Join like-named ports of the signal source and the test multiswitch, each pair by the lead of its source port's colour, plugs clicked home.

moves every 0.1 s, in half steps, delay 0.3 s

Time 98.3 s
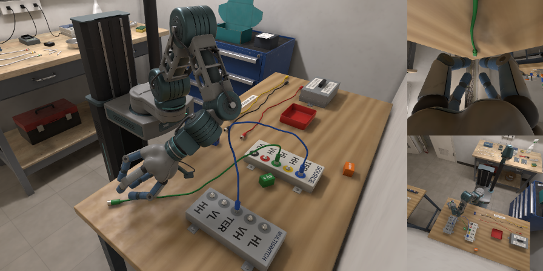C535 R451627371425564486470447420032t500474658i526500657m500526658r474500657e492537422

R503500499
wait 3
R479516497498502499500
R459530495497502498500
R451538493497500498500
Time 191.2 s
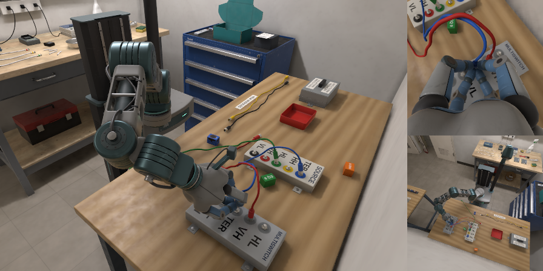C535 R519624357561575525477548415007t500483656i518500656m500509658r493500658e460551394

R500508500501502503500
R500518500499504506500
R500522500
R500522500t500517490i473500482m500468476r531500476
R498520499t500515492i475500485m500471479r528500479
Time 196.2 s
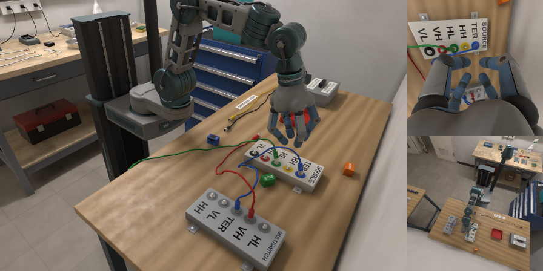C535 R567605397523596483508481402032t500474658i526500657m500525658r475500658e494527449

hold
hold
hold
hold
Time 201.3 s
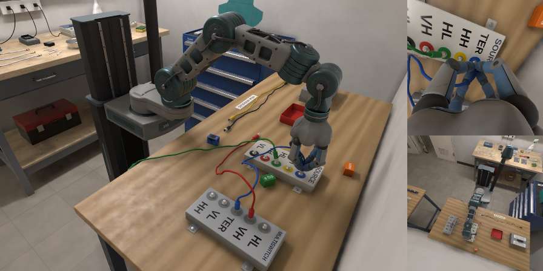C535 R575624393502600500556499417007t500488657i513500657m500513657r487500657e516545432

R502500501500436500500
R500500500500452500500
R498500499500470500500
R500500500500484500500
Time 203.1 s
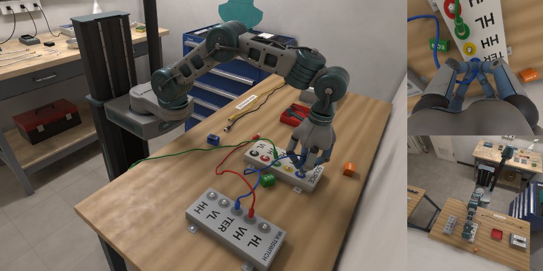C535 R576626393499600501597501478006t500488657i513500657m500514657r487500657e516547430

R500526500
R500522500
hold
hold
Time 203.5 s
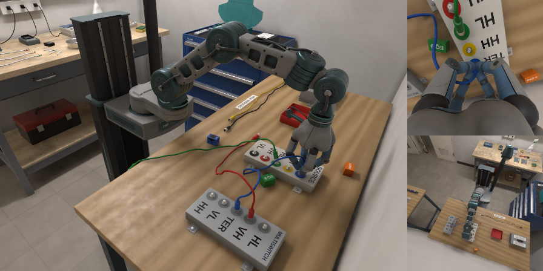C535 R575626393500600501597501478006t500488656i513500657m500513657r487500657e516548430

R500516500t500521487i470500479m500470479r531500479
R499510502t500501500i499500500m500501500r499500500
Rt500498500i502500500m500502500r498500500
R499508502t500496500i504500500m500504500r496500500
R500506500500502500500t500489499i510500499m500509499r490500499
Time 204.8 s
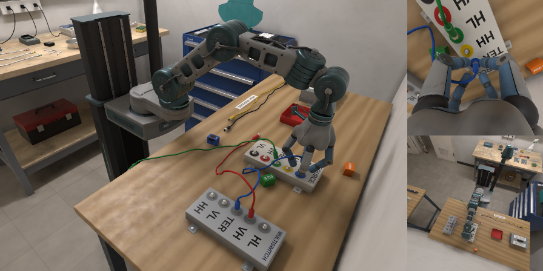C535 R575623394500600502587501451033t500474657i526500657m500526657r474500657e516546431

R469446551488558477500
R456472562485564473500
R449488558484564475500
R449498554486562476500
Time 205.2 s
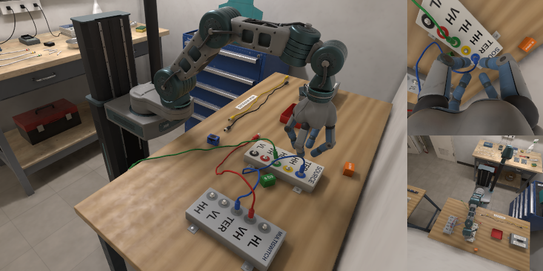C535 R572609399509600495566491425033t500474658i526500657m500526657r474500657e506535441

R450500552486562476500
R453504547488562477500
R459508539487562479500
R467518530487558479500
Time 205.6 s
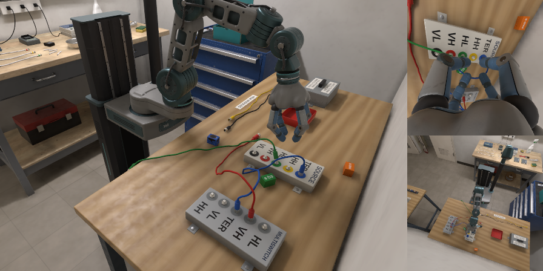C535 R563607410522595477522473406033t500474658i526500657m500526657r474500657e488525458

R474526522488552481500
R483524513494536487500
R493516505497518494500
R497508501498506499500
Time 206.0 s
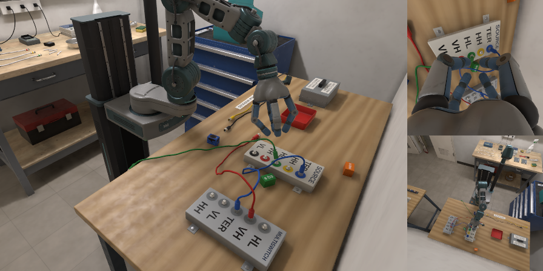C535 R555610416523588459478464409033t500474658i526500657m500526657r474500657e481524469

hold
hold
R500500500500500500500
hold
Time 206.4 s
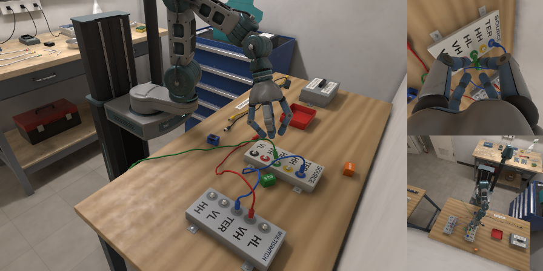C535 R554612417522587456469463412033t500474658i526500657m500526657r474500657e482524471

R501504498
R501510494499502497500
R503524486498504496500
R508538477
R512546475
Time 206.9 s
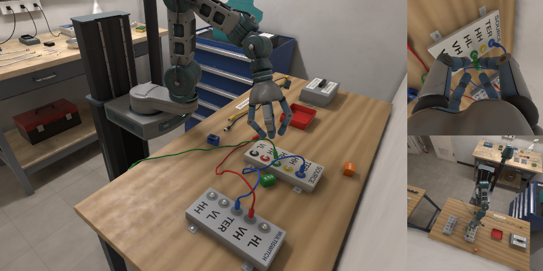C535 R555613417522587456469463412033t500474658i526500657m500526657r474500657e482524470

R511546476
R508536482
R507524488
R504512493
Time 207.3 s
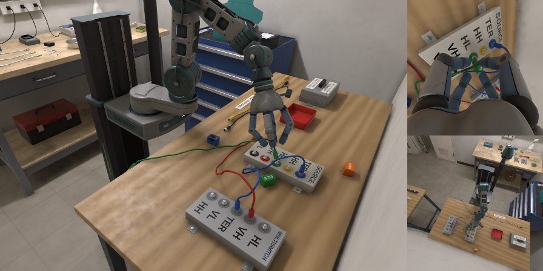C535 R556621412522586454467463413033t500474658i526500657m500526657r474500657e490524467

hold
hold
hold
R500500500
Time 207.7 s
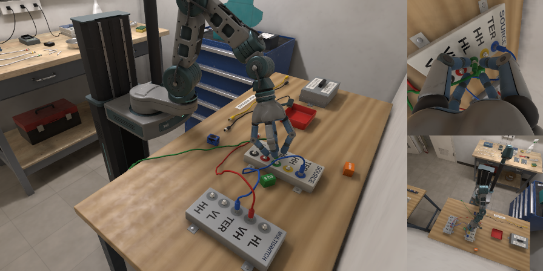C535 R558625410523586454467463413033t500474658i526500657m500526657r474500657e493525465

Rt500505500i496500500m500496500r504500500
hold
Rt500505500m500496500r504500500
Rt500505500i496500500m500496500r505500500
Rt500505500i496500500m500496500
Rt500505500i496500500m500496500r505500500
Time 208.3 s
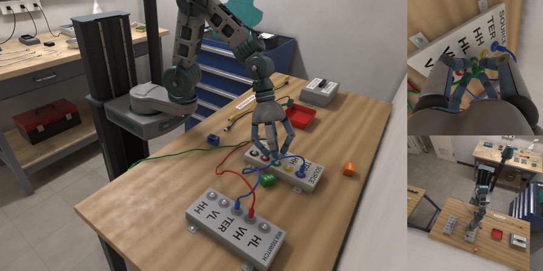C535 R558625410523586454467463413025t500478658i523500657m500523657r477500657e493525465

Rt500505500i496500500m500496500r505500500
Rt500501499i496500500m500495500r505500500
Rt500499500i496500500r499500500
Ri496500501m500501500r499500500
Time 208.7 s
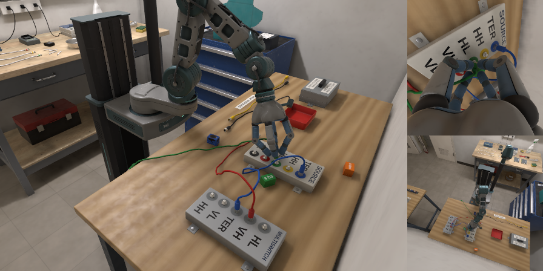C535 R558625410523586454467463413015t500484658i519500657m500518657r482500657e493525465

Ri496500501m500501500
Ri495500500
Rt500501499i498500499m500499499r502500499
Rt500515492i478500486m500477487r524500487
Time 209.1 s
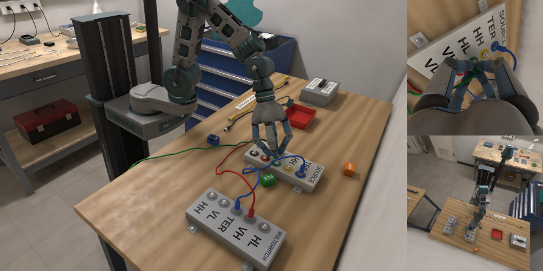C535 R558625410523586454467463413014t500484658i514500658m500516658r482500658e493525465

Rt500529480i460500466m500459468r543500467
Rt500535471i451500448m500451452r552500449
Rt500534473i452500450m500453453
Ri453500451
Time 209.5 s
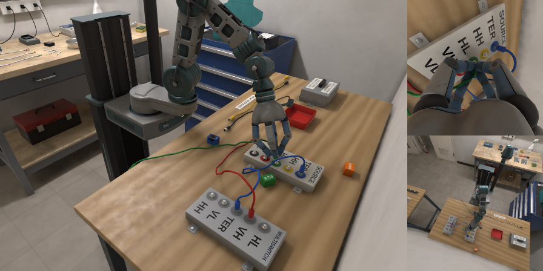C535 R558625410523586454467463413008t500487656i511500657m500513656r483500657e493525465

hold
Rr551500449
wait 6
R500498500
R500496500502500501500
R501494498505498503500
R501492494508494507500
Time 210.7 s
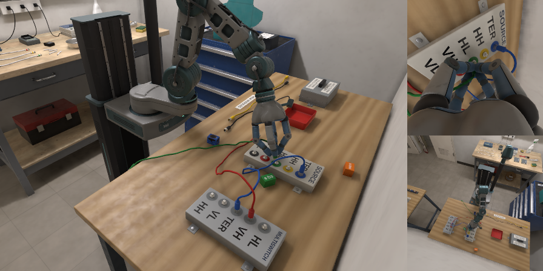C535 R558625410523586454467463413005t500488655i509500656m500513656r484500657e493525465

R500492491514484512500
R503494490521470516500t500532475i454500452r551500448
R503494486524454523500
R505496482524442527500
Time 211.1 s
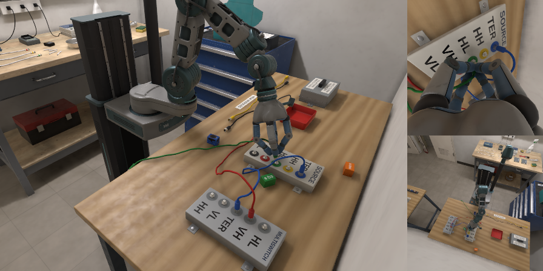C535 R558624409521590461474466410005t500488655i509500656m500513656r484500657e492525462

R508496486522434531500
R510498490521430532500
R511500493513428533500
R509502496508428530500
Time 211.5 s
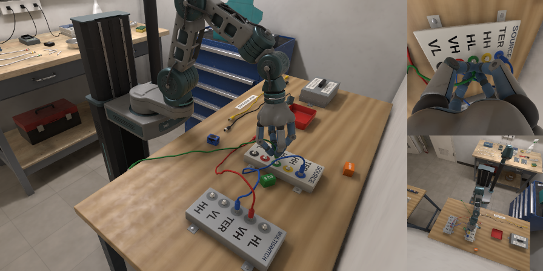C535 R559623407514598483516481403005t500488655i509500656m500512656r484500657e495527452

R505502498503428523500
R503502502501428514500
R500502500499432506500
R497500501498438503500
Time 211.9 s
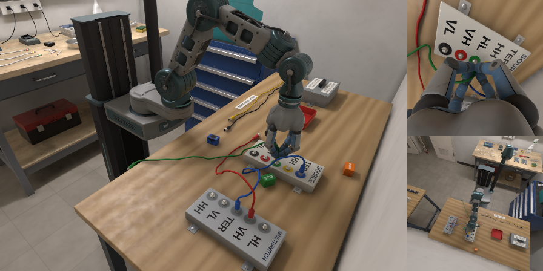C535 R560623406498600493565496424005t500488655i509500656m500512656r484500657e503532445

R497500501499448502500
R500500500500460500500m499453452r551500446
R500500500500476500500
R500500500500490500500
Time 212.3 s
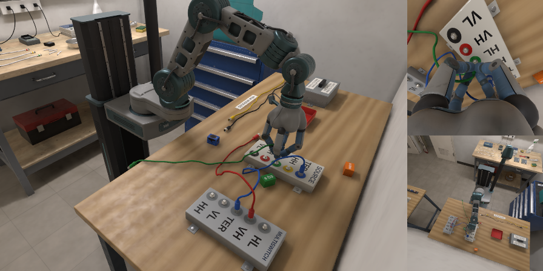C535 R560623406498600491592498460005t500488655i509500656m500512656r484500657e503532445

Rm499453452r551500447
R500500500500500500500
hold
hold
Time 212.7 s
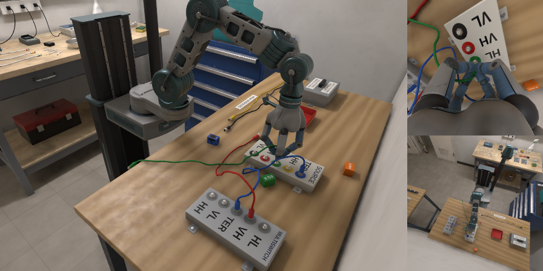C535 R560623406499600491595498470005t500488655i509500656m500512656r484500657e502532444

R499502502t500533473i453500450r551500450
R499508502
R499512502
R499514502
R499516502
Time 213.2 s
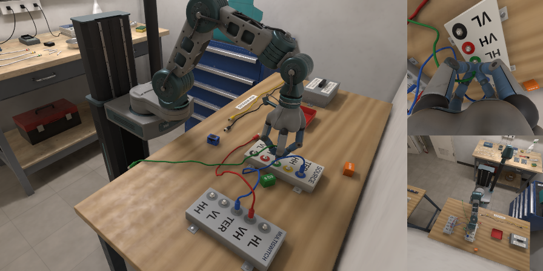C535 R560624406499600491595498470005t500488655i509500656m500512656r484500657e502532444

R499518502
R500518500
R499520502
R499518502
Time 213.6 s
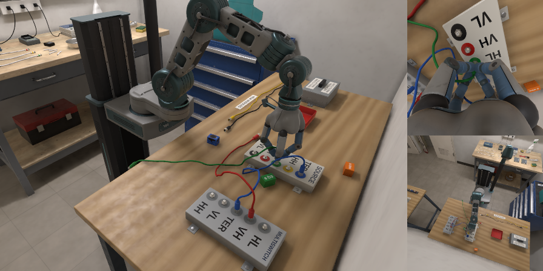C535 R560626407500600491595497470005t500488655i509500656m500512656r484500657e502532444

R500522500
hold
hold
R498516499t500526482i461500466m500461468r542500466
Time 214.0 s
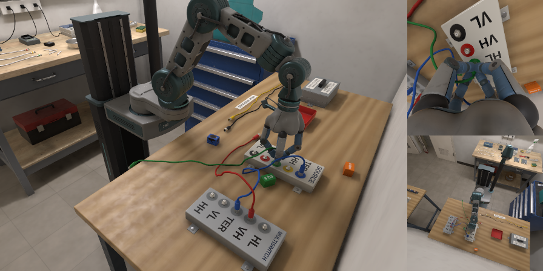C535 R560626407500600490595497470005t500488655i509500656m500512655r484500657e503532444

R497510501t500509495i485500491m500485491r517500491
R497508501t500499500i501500500m500501500r499500500
R497506501t500497500i503500500m500503500r497500500
R498506499502502501500t500495500i505500500m500504500r496500500
R498502499502506501500t500489501i515500500m500510500r492500499
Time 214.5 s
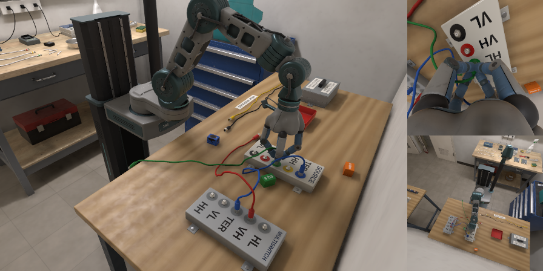C535 R560626407500600490595497470007t500487655i510500656m500513656r483500657e502532444

R500494500500514500500t500491502i514500501m500511501
R500482500500520500500t500494502i510500501m500508501r496500500
R500458500500522500500m500503501
R497434501500524500500
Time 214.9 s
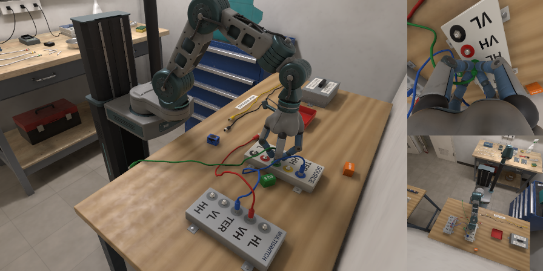C535 R560627407499600491594498467023t500479656i519500656m500521656r476500657e503532444

R478418510498528499500t500499500
R455416523496534495500
R423440530495544493500
R400472531493556492500
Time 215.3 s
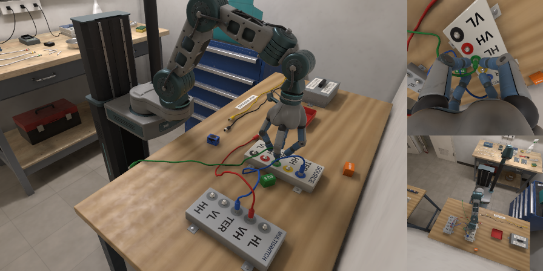C535 R559617407498600491588498452032t500475657i526500657m500526657r474500657e499530447

R387494516493562489500
R383504503493564489500
R378510493493566489500
R374512486493568489500
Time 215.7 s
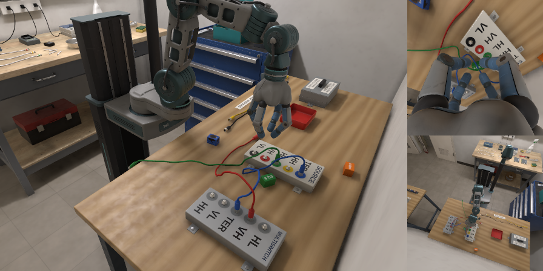C535 R542606412501599487566490425032t500474657i526500657m500526657r474500657e479524458

R373512485493568489500
R377512485493564492500
R415510491496544495500
R456506496497524498500
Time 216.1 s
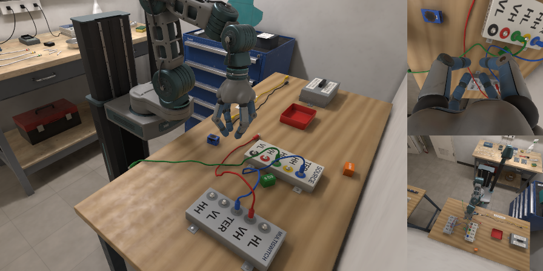C535 R517608411502598480522480405032t500474657i526500657m500526657r474500657e459526468

R476504498498512499500
R478502499498510499500
R477502501500510500500
R479502500498510499500
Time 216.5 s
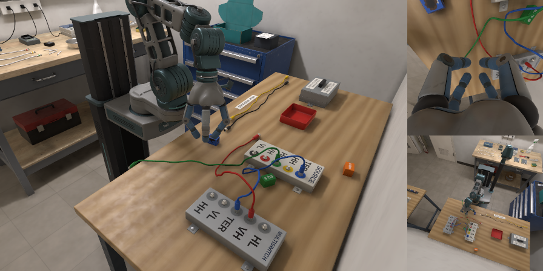C535 R501610409501597477494477403032t500474657i526500657m500526657r474500657e453530475

R479504500498510499500
R477504501498510499500
R479502500499510497500e503506520
R480502498499512497500e543502545
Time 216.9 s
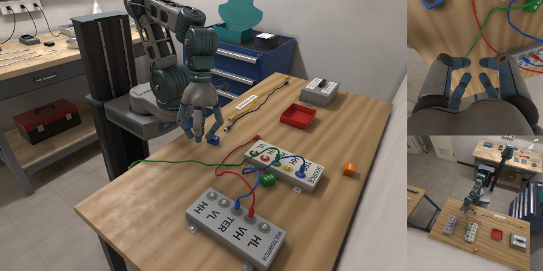C535 R497610409500597476486476404032t500474657i526500657m500526657r474500657e450531477

R478502499498512499500e582498567
R470504504498512499500e597496571
R463504504499514497500e589496558
R459504504499516497500e573496541
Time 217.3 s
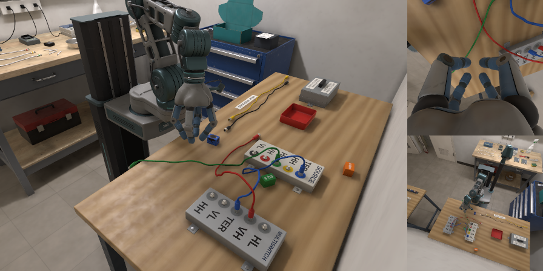C535 R492611408500597475478476405032t500474657i526500657m500526657r474500657e458532486

R460504502497518498500e562498528
R459504504497518498500e555496520
R459504504498516499500e549494512
R451506505498518496500e553496507
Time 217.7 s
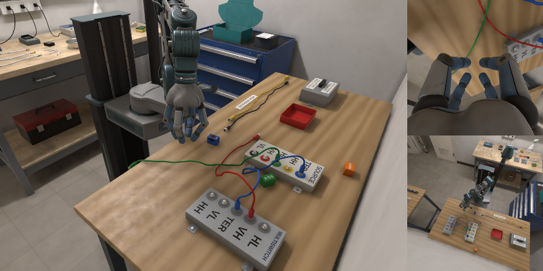C535 R485612409499597474469475408032t500474657i526500657m500526657r474500657e474531496

R433510508496526495500e564494497
R415512512496534495500e565490482
R401516517497538494500e559486460
R390520520495542493500e541482445
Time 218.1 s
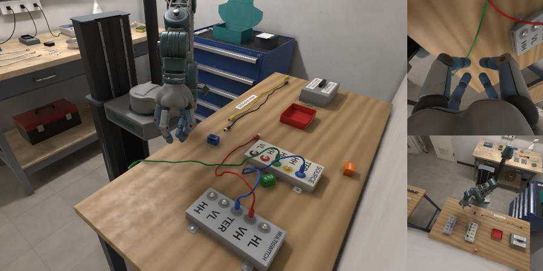C535 R475613410498596472456474414032t500474657i526500657m500526657r474500657e486530497

R389528525495544493500e516478440
R402536532494544494500e489480450
R423546534496540495500e470484464
R446560531498532496500e457488475
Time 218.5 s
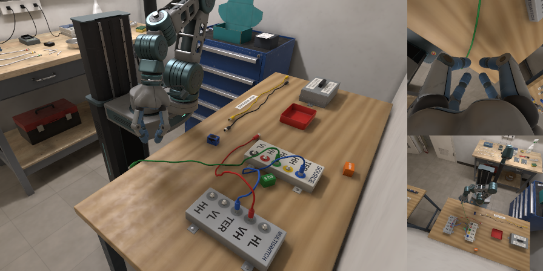C535 R455617413495595470433475430032t500474657i526500657m500526657r474500657e495527486

R466560524498524496500e455494482
R482542515498514499500e468496491
R493522508e483498497
hold
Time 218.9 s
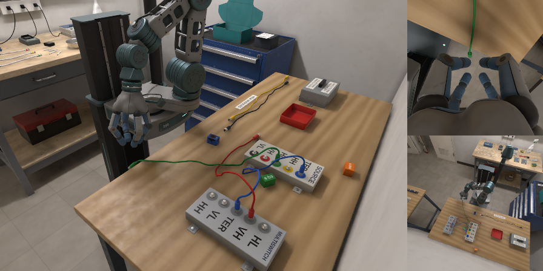C535 R440627420492595469417476450032t500474657i526500657m500526657r474500657e487524480

hold
hold
hold
R499512497499502502500e488500498
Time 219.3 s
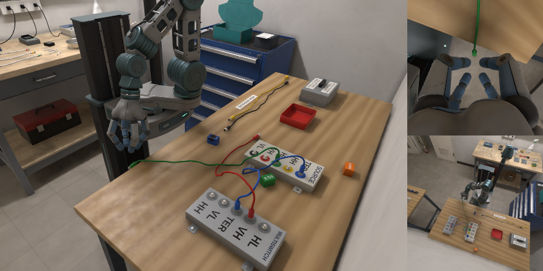C535 R438632421491594468415476453032t500474657i526500657m500526657r474500657e485524479

R498526495497504501500e473500494
R499536490e463504488
R496540486e459508479
R497544485
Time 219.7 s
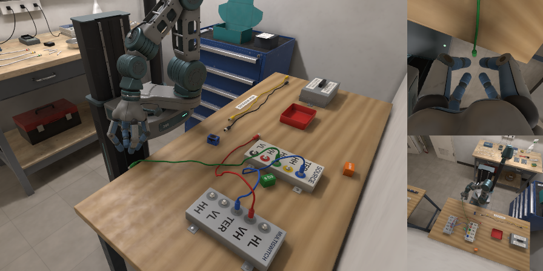C535 R438634420490594468414475455032t500474657i526500657m500526657r474500657e482524479

R497542485
R500532488
R502520492
hold
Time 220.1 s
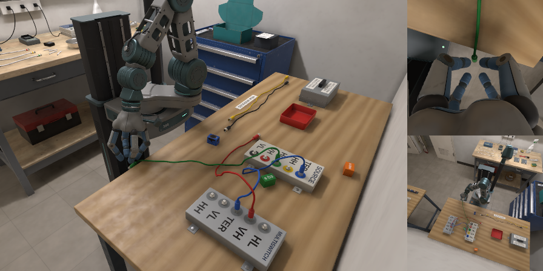C535 R438643417490594468414476455032t500474657i526500657m500526657r474500657e474525472

hold
R500500500
hold
hold
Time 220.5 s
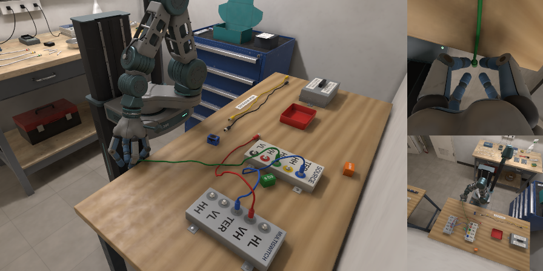C535 R438646416490594468414475455032t500474657i526500657m500526657r474500657e472526470

R501502498t500505500i496500500m500495500r505500500
R503502499
R504502498t500505500i496500500m500495500r505500500
R504502498t500505500i496500500m500495500r505500500
Rt500499500i501500500m500495500r505500500
Rm500495500r505500500
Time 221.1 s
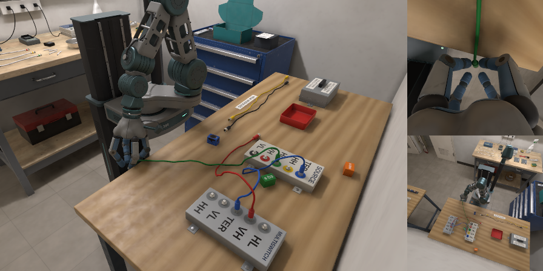C535 R438646416490594468414475455025t500478657i523500657m500522657r478500657e472526470

Rm500495500r505500500
Rm500495500r505500500
Rt500501500m500495500r505500500
Rm500495500r505500500
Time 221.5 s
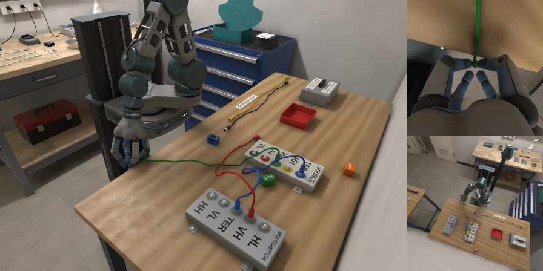C535 R439646416490594467414475455020t500478658i522500657m500517657r483500657e472526469

Rm500495500r505500500
R503502499m500494500r506500500
Rt500502499i501500500m500497498r503500498
Rt500517492i479500489m500476484r524500484
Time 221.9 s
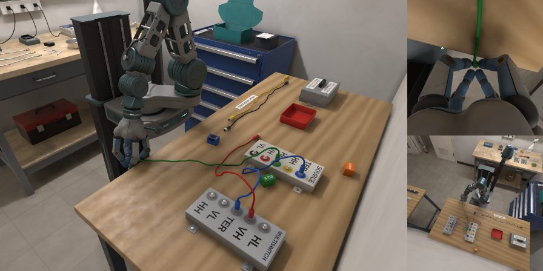C535 R439646416490594467414475455015t500478658i522500657m500512658r488500658e472526469

Rt500530481i460500472m500458463r542500463
Rt500536472i451500455m500451446r549500446
Rt500535474i452500456r548500447
R497498501t500529480i458500465m500456457r543500457
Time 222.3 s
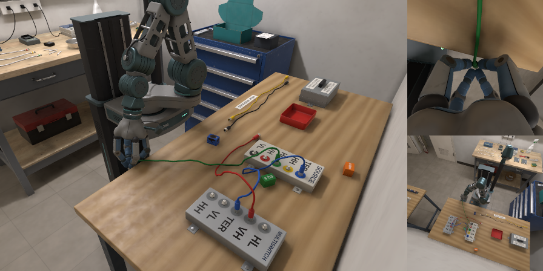C535 R439646416490594467414475455008t500481657i519500656m500509657r491500657e472526469

R497492501t500524485i463500472m500462466r538500466
R496476502t500523486i464500474m500462468r537500468
R495452504i463500473m500462467
R501428494501500498500
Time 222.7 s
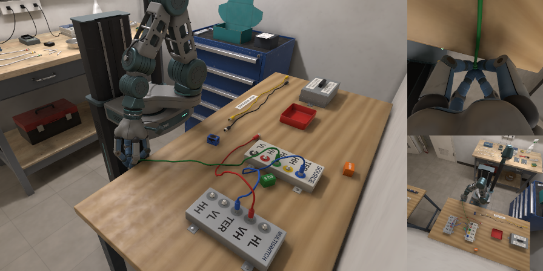C535 R439646416490594468414475455006t500483655i519500655m500508656r492500656e472526470

R515410478502500492500t500525484i461500470m500460464r540500464
R528400459503500486500t500529481i457500464m500457458r543500458
R541400445505500480500t500532477i454500458m500454451r546500451
R548406435504502477500t500533476i452501455m500452448r547500448
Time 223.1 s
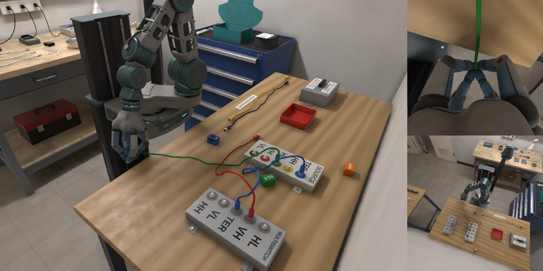C535 R439635415491594468414476455006t500482655i519500655m500508657r492500656e480524478

R551412430503502474500i453501456
R555416423504500472500i453501456
R558422418505500471500
R562430415505500471500
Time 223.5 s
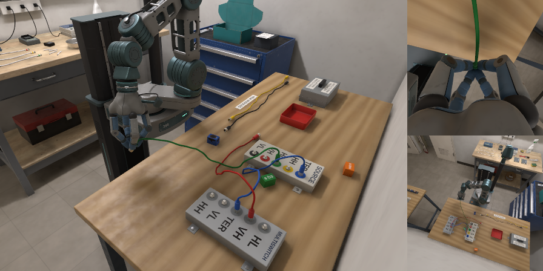C535 R448614404503595470411489456006t500483655i518500655m500508656r492500656e483524477

R564440416505500471500
R568448417503500470500
R573454415503500470500
R581458417503502470500
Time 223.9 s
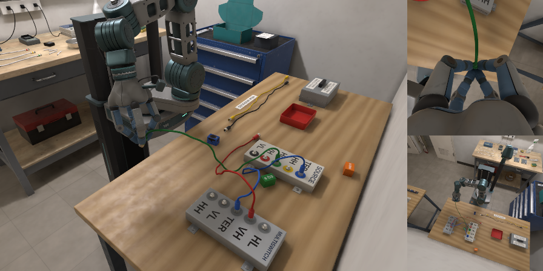C535 R461598388521594474411508456006t500483655i518500655m500508656r492500656e476524463

R588462419503502470500i453501455
R594468420502500471500
R594478420502500476500
R598490417503498483500
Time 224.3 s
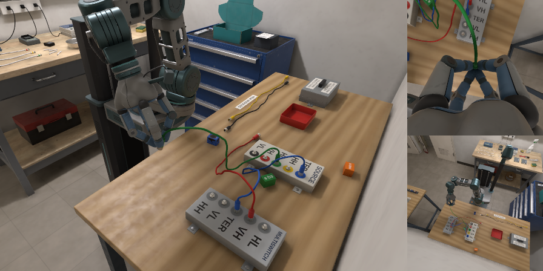C535 R477588371538589477413526458006t500483655i518500655m500508656r492500656e467527445

R601502410501496487500i452501455
R602512409499494490500i452501455
R600520412497490494500i452501455
R592532428496484495500i452501455
